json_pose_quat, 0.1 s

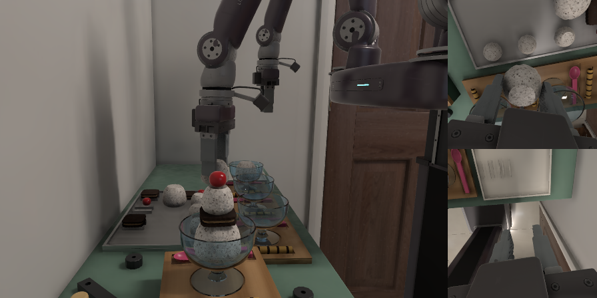R 274 -333 220, 0 0 -100, 11 -99 0, 30. L 443 77 125, 2 0 -100, -38 -93 -1, 53. Base. Camera 448 701 272, -3 -98 -18, -100 3 1
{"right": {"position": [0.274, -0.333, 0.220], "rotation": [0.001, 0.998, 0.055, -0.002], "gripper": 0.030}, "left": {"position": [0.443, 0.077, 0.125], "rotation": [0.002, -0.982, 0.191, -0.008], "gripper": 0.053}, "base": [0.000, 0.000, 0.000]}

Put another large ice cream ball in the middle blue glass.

{"right": {"rotation": [0.001, 0.998, 0.055, -0.001]}, "left": {"position": [0.395, 0.042, 0.138], "rotation": [-0.001, -0.981, 0.192, -0.003], "gripper": 0.046}}
